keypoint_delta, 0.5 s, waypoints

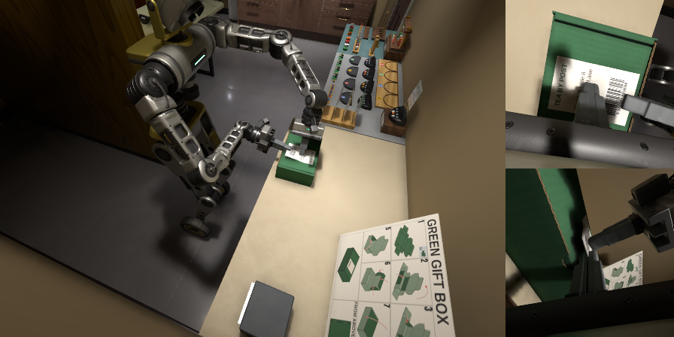R 154 668 643, 91 13 -39, 13 -99 -4, 0. L 209 663 622, -9 95 -29, -95 0 32, 0. Base. Camera 1574, 1 78 63, 100 -2 0

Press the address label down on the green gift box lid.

R497496501499511500502482499 L500506500502501501502500501
